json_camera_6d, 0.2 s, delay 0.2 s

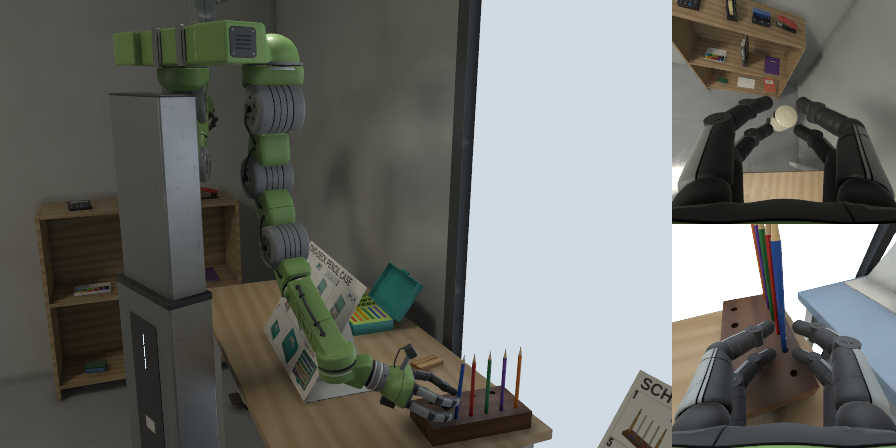R 235 371 1229, 93 36 9, 0 24 -97, 19, tips 18 -18 147, 18 17 147, -18 17 147, -18 -18 147. L -481 -355 2131, -11 48 87, 90 -32 29, 25, tips 18 21 147, 18 -20 147, -18 -20 147, -18 20 147. Base. Camera 1489, 0 -97 -24
{"right": {"position": [0.235, 0.371, 1.229], "rotation": [0.375, -0.899, -0.224, 0.000, 0.241, -0.970], "gripper": 0.019, "thumb": [0.018, -0.018, 0.147], "index": [0.018, 0.017, 0.147], "middle": [-0.018, 0.017, 0.147], "ring": [-0.018, -0.018, 0.147]}, "left": {"position": [-0.481, -0.355, 2.131], "rotation": [-0.422, -0.817, 0.393, 0.900, -0.324, 0.292], "gripper": 0.025, "thumb": [0.018, 0.021, 0.147], "index": [0.018, -0.020, 0.147], "middle": [-0.018, -0.020, 0.147], "ring": [-0.018, 0.020, 0.147]}, "base": [0.000, 0.000, 0.000]}

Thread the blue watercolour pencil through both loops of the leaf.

{"right": {"position": [0.235, 0.337, 1.220], "rotation": [0.375, -0.900, -0.224, 0.000, 0.241, -0.971], "gripper": 0.019, "thumb": [0.018, -0.018, 0.147], "index": [0.018, 0.017, 0.147], "middle": [-0.018, 0.018, 0.147], "ring": [-0.018, -0.018, 0.147]}, "left": {"position": [-0.481, -0.355, 2.131], "rotation": [-0.422, -0.816, 0.394, 0.900, -0.323, 0.293], "gripper": 0.025, "thumb": [0.018, 0.021, 0.147], "index": [0.018, -0.021, 0.147], "middle": [-0.018, -0.021, 0.147], "ring": [-0.018, 0.021, 0.147]}, "base": [0.000, 0.000, 0.000]}
